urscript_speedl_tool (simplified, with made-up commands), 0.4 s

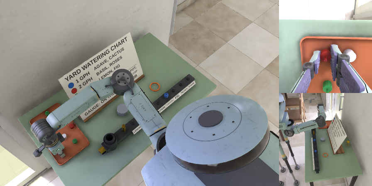R -365 1134 388, 0 100 0, -67 0 74, 20. Base. Camera 1160, 0 85 53, 100 0 0

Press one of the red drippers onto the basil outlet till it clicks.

speedl(in_tool([-0.024, -0.004, -0.056, 0.00, 0.00, 0.00]), a=5)
rq_move(255)
set_base([0.000, 0.000, 0.000])
